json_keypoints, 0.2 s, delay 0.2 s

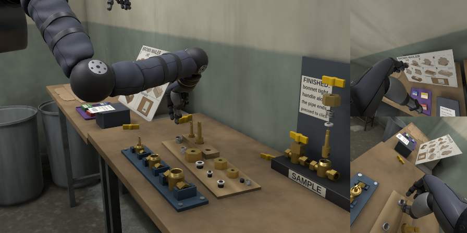R 334 -463 101, 2 4 -100, 62 78 4, 11, tips 15 29 124, 15 65 126, 6 44 74, -10 40 66, -22 39 59. L 581 -94 427, 0 0 -100, -100 0 0, 96, tips 15 12 123, 21 -106 124, 4 -106 125, -13 -107 122, -28 -104 102. Base. Camera -624 -1000 448, 83 47 -30, 48 -88 -3
{"right": {"points": [331.1, -467.5, 221.0, 324.2, -475.1, 100.4, 343.5, -451.0, 101.8], "thumb": [15.2, 28.5, 124.3], "index": [15.4, 65.3, 125.7], "middle": [6.5, 43.5, 74.2], "ring": [-9.9, 40.4, 65.7], "little": [-21.6, 39.1, 59.4]}, "left": {"points": [580.6, -94.1, 547.2, 522.6, -94.1, 427.1, 638.6, -94.0, 427.2], "thumb": [15.1, 12.0, 123.1], "index": [21.1, -105.7, 124.2], "middle": [4.0, -106.2, 125.3], "ring": [-12.5, -106.9, 121.6], "little": [-28.1, -104.4, 102.2]}, "base": [0.0, 0.0, 0.000]}

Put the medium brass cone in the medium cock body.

{"right": {"points": [383.8, -499.0, 219.7, 379.1, -505.9, 99.0, 395.2, -480.1, 100.8], "thumb": [15.2, 28.6, 124.3], "index": [15.2, 65.1, 125.7], "middle": [6.4, 43.6, 74.4], "ring": [-9.9, 40.5, 65.4], "little": [-21.4, 39.4, 59.2]}, "left": {"points": [580.4, -93.5, 547.3, 522.3, -93.5, 427.4, 638.3, -93.5, 427.3]}, "base": [-0.1, 0.0, 0.000]}
